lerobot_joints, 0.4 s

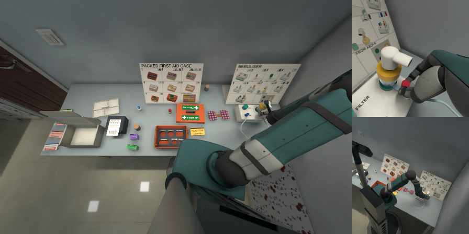R joints 36 36 128 -27 40, 490 -273 116, 39 19 -90, 39 -92 -3, 5, tips 18 32 124, 16 58 125, 6 45 62. Torso joints 695. Base. Camera -4 191 823, 39 12 -92, 29 -96 0
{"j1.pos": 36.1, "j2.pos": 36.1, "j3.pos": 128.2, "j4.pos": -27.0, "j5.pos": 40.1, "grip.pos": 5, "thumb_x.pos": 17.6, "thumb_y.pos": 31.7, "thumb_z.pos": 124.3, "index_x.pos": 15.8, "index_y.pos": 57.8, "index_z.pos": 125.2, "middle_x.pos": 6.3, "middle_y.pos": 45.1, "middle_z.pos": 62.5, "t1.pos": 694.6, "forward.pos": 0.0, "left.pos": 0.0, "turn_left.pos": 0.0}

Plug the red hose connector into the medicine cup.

{"j1.pos": 36.1, "j2.pos": 35.9, "j3.pos": 128.2, "j4.pos": -26.6, "j5.pos": 40.2, "grip.pos": 0, "thumb_x.pos": 20.1, "thumb_y.pos": 55.8, "thumb_z.pos": 115.2, "index_x.pos": 19.7, "index_y.pos": 36.9, "index_z.pos": 116.3, "middle_x.pos": 6.3, "middle_y.pos": 45.1, "middle_z.pos": 62.4, "t1.pos": 694.1, "forward.pos": 0.0, "left.pos": 0.0, "turn_left.pos": 0.0}
